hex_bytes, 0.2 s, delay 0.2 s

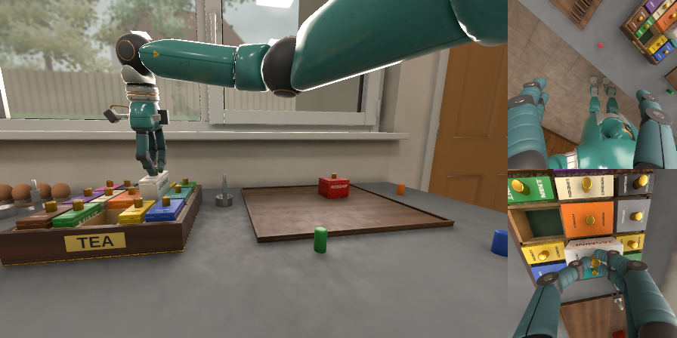R -238 69 440, -3 99 14, -11 -14 98, 3, tips 0 -10 145, 12 10 146, -12 11 146. L -377 -210 71, 0 100 0, 69 0 72, 126, tips 0 75 145, 12 -74 147, -12 -74 147. Base. Head -46 9. Camera 206, 0 16 99, 100 0 0

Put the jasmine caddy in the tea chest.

80081285A8767FD802FFF800800800800800800800800800800800800800800800000800800800800800800800800800800800800800800
